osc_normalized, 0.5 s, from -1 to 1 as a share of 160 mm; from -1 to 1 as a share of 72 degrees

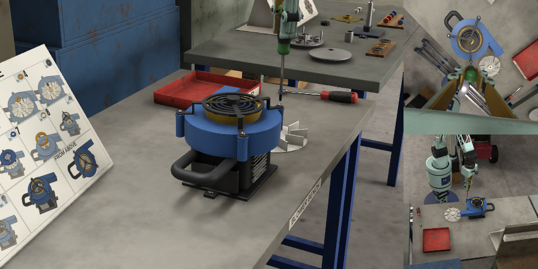R 618 -79 325, 0 0 -100, 18 -98 0, 30. Base. Camera 817 1106 603, -3 -92 -40, -100 3 0

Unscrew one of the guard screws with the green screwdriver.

[0.002, 0.000, -0.002, 0.004, 0.000, -0.612, 1.00, 0.000, 0.000, 0.000]
